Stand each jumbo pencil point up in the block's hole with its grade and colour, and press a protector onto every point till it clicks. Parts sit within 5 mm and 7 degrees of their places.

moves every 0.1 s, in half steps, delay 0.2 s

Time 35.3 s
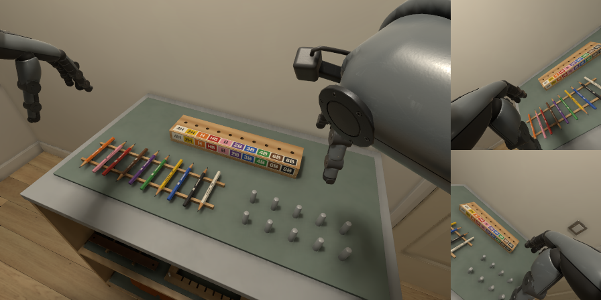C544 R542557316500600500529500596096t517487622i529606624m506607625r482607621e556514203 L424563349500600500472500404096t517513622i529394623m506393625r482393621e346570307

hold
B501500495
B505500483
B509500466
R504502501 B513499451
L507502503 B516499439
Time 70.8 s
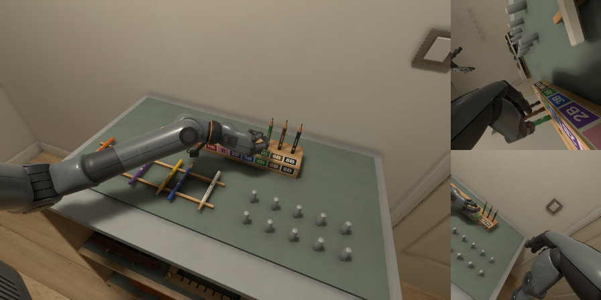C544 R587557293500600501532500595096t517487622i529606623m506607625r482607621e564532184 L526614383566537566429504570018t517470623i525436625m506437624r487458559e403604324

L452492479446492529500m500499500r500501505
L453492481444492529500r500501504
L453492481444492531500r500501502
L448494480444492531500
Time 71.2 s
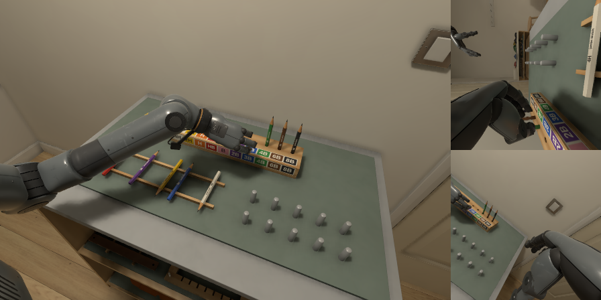C544 R587557293500600501532500595096t517487622i529606623m506607625r482607621e564532184 L515614377551572548422515561020t517471623i525435624m506435625r487459565e400603326

L442500477446492529500r500500501e494486515
L433506474448492528500
L418518466448492528500
L409526461449492526500
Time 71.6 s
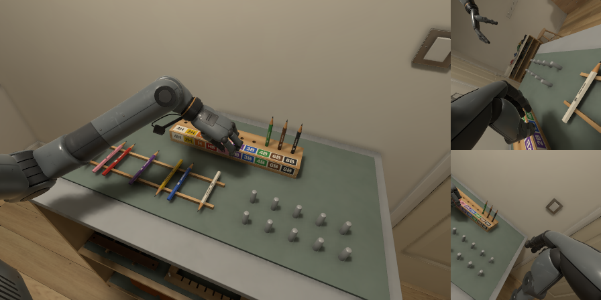C544 R587557293500600501532500595096t517487622i529606623m506607625r482607621e564532184 L502615371530594516415519549020t517471623i525435624m506435625r487460566e398599329

L411528463455494523500
L422526468463496520500
L444520476472496514500
L467512485481498509500
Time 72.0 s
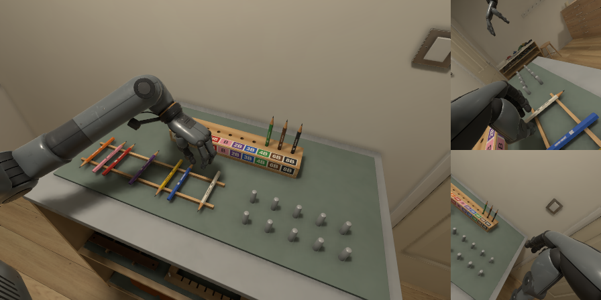C544 R587557293500600501532500595096t517487622i529606623m506607625r482607621e564532184 L482621362514598486409518537020t517471623i525435624m506435625r487460567e389599326

L485506492
hold
hold
hold
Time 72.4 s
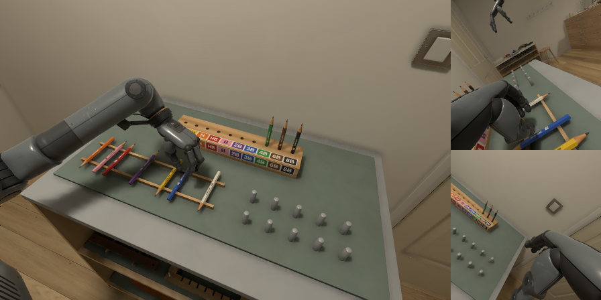C544 R587557293500600501532500595096t517487622i529606623m506607625r482607621e564532184 L478622360510597478408517535020t517471623i525435624m506435625r487460567e387599325

L496508501
L490516504
L489526506
L487534506
L490536504
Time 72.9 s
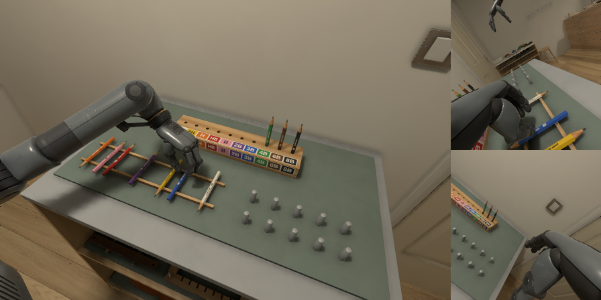C544 R587557293500600501532500595096t517487622i529606623m506607625r482607621e564532184 L476626360510597478408517535020t517471623i525435624m506435625r487460567e386599324

L496530501
L498520500
L500512500
L500506500
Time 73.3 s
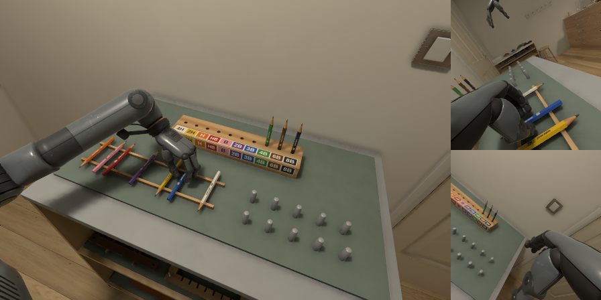C544 R587557293500600501532500595096t517487622i529606623m506607625r482607621e564532184 L475632361510597478408517535020t517471623i525435624m506435625r487460567e385600322

hold
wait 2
Lt500496500i500503500m500505500
hold
Lt500496500i500503500m500505500
